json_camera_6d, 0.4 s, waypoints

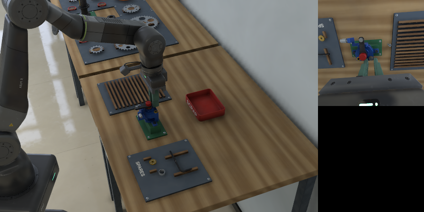R -16 -16 1379, 5 78 63, -36 -57 73, 16. Base. Camera 941, -5 -77 -63
{"arm": {"position": [-0.016, -0.016, 1.379], "rotation": [-0.930, 0.262, -0.256, -0.364, -0.573, 0.735], "gripper": 0.016}, "base": [0.000, 0.000, 0.000]}

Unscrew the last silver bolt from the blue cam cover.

{"arm": {"position": [-0.016, -0.016, 1.379], "rotation": [-0.936, 0.252, -0.245, -0.348, -0.577, 0.739], "gripper": 0.000}, "base": [0.000, 0.000, 0.000]}
